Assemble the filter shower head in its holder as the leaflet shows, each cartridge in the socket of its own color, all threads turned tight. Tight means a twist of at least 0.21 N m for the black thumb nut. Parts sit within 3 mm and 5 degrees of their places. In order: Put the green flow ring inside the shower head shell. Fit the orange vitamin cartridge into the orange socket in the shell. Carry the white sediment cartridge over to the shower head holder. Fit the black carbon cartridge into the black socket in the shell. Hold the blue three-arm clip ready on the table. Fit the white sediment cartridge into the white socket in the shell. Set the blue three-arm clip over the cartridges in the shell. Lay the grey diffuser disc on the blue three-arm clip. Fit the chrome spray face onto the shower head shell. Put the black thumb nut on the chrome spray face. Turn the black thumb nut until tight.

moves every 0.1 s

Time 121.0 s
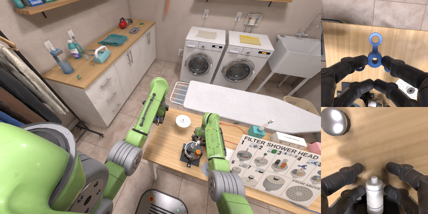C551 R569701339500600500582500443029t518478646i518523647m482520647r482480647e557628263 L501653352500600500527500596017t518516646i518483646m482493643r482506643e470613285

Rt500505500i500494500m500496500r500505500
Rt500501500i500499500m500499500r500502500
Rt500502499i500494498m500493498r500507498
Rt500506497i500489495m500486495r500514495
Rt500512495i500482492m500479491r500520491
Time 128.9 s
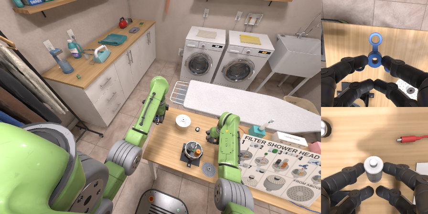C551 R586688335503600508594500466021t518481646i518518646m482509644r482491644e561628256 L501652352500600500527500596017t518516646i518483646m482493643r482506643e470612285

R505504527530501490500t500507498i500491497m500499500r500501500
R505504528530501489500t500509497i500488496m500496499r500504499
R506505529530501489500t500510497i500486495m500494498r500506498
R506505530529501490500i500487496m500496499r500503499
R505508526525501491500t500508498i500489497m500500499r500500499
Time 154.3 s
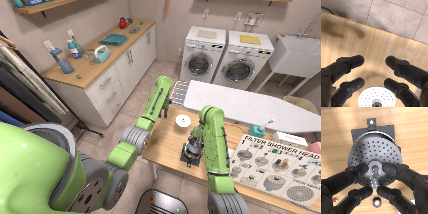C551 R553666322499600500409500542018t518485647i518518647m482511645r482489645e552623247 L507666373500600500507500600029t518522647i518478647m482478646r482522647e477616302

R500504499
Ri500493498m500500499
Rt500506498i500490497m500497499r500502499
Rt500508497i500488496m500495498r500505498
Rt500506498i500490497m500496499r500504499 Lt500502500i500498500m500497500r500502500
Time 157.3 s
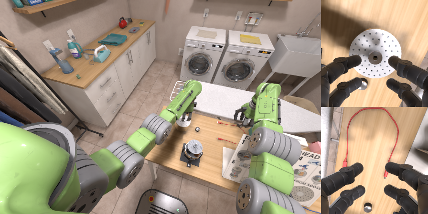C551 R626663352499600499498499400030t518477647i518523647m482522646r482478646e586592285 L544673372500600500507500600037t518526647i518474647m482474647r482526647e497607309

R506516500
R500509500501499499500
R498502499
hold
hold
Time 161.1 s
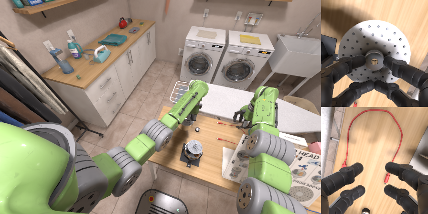C551 R626667352499600500501500400030t518477647i518523647m482522646r482478646e587598285 L549663362501600501507499600022t518519646i518480646m482494642r482506642e498609304

L503453472t500489495i500517493m500501499r500499499
L503453473t500489496i500517494
L503453472
L503457468t500487495i500519492m500504498r500496498
L504462463t500485495i500521492m500506498r500494498
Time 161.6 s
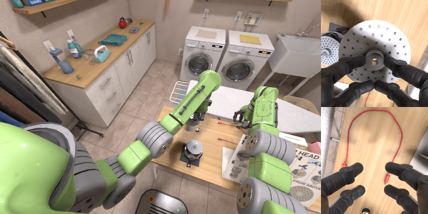C551 R626667352499600500501500400030t518477647i518523647m482522646r482478646e587597285 L551640347501600501507499600022t518519646i518481646m482493641r482507641e496600295

L505471456t500483494i500523491m500508497r500492497
L506481450
L506491447t500484494i500522492m500506498r500494498
L506499448499499501500t500487495i500520493m500504499r500496499
L504511460t500488496i500517494m500501500r500499500e494502481
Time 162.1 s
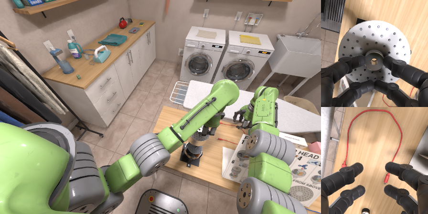C551 R626667353499600500501500400030t518477647i518523647m482522646r482478646e587598286 L554634322500600502506498600022t518518647i518480647m482494642r482506642e493595282

L502523476t500490497i500515495m500499500r500501500
L500530489t500492497i500513496m500498501r500502501
L499532496t500492497i500511496m500496501r500504501
L499530499t500493497i500510497r500504501
L498527499m500496501r500504501
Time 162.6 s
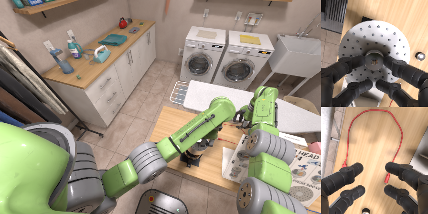C551 R626668353499600500501500400030t518477647i518523647m482522646r482478646e587598286 L555648318499600500506500600023t518519647i518480647m482490643r482510643e491603278

L498520499m500499501r500501501
L498512499500500499500t500490497i500515495m500503499r500496499
Lt500487495i500519493m500508497r500491497
L499500499
Lr500496498
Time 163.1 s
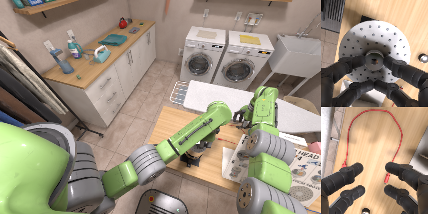C551 R626668353500600500501500400030t518477647i518523647m482522646r482478646e587598286 L555655318500600500506500600022t518518646i518480647m482493642r482506642e490607278

Lt501489497i499516495m500501500r500499500
Lt501490497i499514496m500499501r500502501
L498502499t500491497i499513496m500498501r500502501
L498505499t500492497i499511496m500497501r500504501
L498506499t500494498i499509497m500495501r500505501
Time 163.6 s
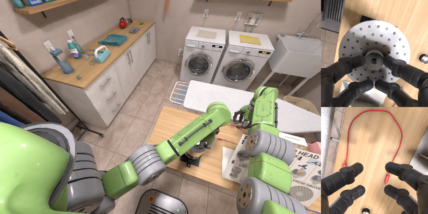C551 R626668353499600500501500400030t518477647i518523647m482522646r482478646e587598286 L555656318500600500506500600023t518519647i518480647m482491643r482509644e490607277

L499504499t500495499i499508498m500494502r500506502
L499504499i499507498
L499504499t500493498i499510497m500499500r500501500
Lt500492497m500502499r500498499
Lt500493497i499510497m500502499r500498499
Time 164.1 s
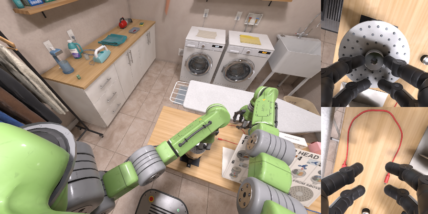C551 R626668353499600500501500400030t518477647i518523647m482522646r482478646e587598286 L555658317500600500506500600023t518519647i518480647m482488644r482512644e490609277

Li499510497m500501500r500499500
L498499499t500493498i499511497m500501500r500499500
Lt500491497i499513496m500503499r500497499
Li499514496m500504499r500496499
L498502500i499513496m500503499r500498499
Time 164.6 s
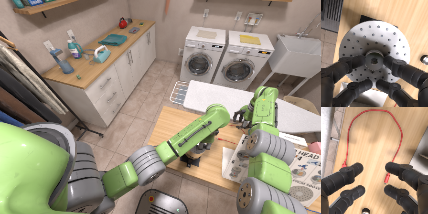C551 R626668353499600500501500400030t518477647i518523647m482522646r482478646e587598286 L555658318500600500506500600023t518519647i518480647m482491643r482509644e490609277

L498506500t500492497i499512496m500500501
L499509499t500493498i499510497m500497501r500503501
L499510499t500494498i499509497m500496501r500504501
L498509499i499508498m500496501r500504502
L498506499t500495498i499507498m500497501r500504501
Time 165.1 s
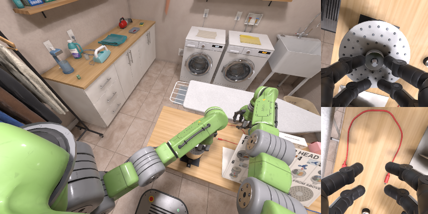C551 R626668353499600500501500400030t518477647i518523647m482522646r482478646e587598286 L555663318500600500506500600024t518519647i518480647m482487645r482513645e490611277

L498504499t500494498i499509497m500499500r500501500
Lt500493498i499510497m500501500r500499500
Lt500491497i499512496m500503499r500496499
Lt500490496i499514495m500505498r500495498
Lt500491497i499513496
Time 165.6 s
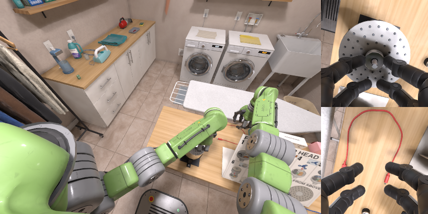C551 R626668353499600500501500400030t518477647i518523647m482522646r482478646e587598286 L555664318500600500506500600023t518519647i518480647m482490644r482510644e489612277

Rt500503499i500496499m500498500r500502500 L499499499500501500500t500495499i500507498m500501500r500499500
Rt500507498i500490497m500493498r500508498 L499498499500502500500t500501500i500500501m500497501r500503501
Rt500503499i500496499m500498500r500502499 L499497499500502500500t500501500i500499500m500496501r500504501
Rt500506499i500492498m500493498r500508498 L499497500500503500500t500502500i500498500m500495501r500505501
Rt500497501i500504501m500503501r500497501 L498498500500503500500t500502500i500498499m500496501r500504501
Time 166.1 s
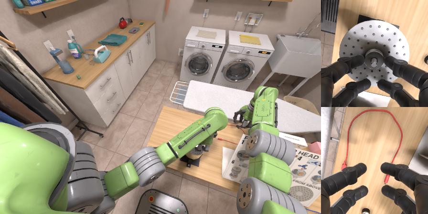C551 R626668353499600500501500400016t518483646i518515645m482517645r482483645e587598286 L555664318500600500510500599027t518521647i518478648m482487644r482513644e490611277

Rm500503501 L498498499500503500500t500503500i500497500m500496501r500504501
R496500499500499500500t500496501 L498494499t500506499i500494499m500490501r500510501
R491502501500497500500 L499489499500501500500t500504499i500496499m500490501r500510501
R481506503500492500500 L494480501i500498499m500491501r500509501
R469510506500487499500 L487470504m500495501r500505501
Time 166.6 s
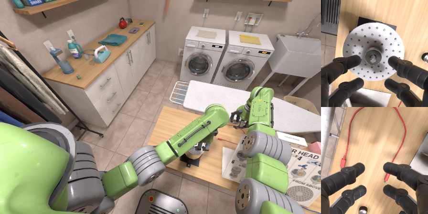C551 R621670354499600500509500400025t518480647i518520646m482520646r482480646e585599286 L554657318500600500513500599037t518526646i518473646m482476646r482524646e489609277

R460514508500483499500 L474472510500499500500
R454517510500481500500e488505502 L459484516e481502501
R451519511500479500500 L450495521500499500500e477511500
R450518512500479500500e487503504 L448499522500498500500e478513500
R450519511500479500500e488500505 L448500522e479510500
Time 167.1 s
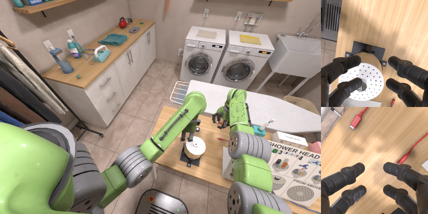C551 R598679360500600499544500410025t518480647i518520646m482520646r482480646e574602288 L532650328501600501510499599037t518526646i518473646m482475646r482525646e479609277

R452518512501479500500e488497505 L449501522500498501500e481507500
R454518511501480500500 L449501522
R458517509500482500500 L449501521500498501500
R466513507500485500500 L451501520
R477508504501490500500 L453501519500499501500
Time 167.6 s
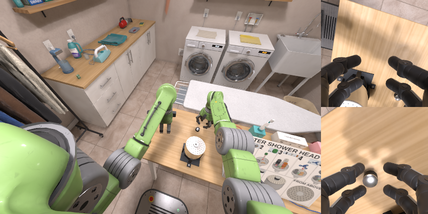C551 R577687366500600499570499429025t518480647i518520646m482520646r482480646e564602293 L506651340501600500508500600037t518526646i518473646m482475646r482525646e470612276

R488504502501495500500 L462500516500499501500
R495501499 L475500510
L487500505
R501499498
L499499499
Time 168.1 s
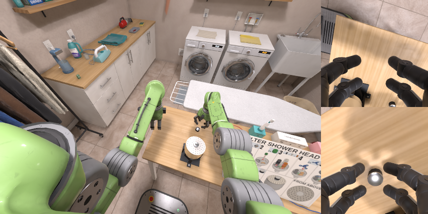C551 R574688366500600500572500431025t518480647i518520646m482520646r482480646e562602293 L497651344500600500507500600037t518526646i518473646m482475646r482525646e467613277

hold
hold
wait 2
R501499498 L501500498
hold
hold
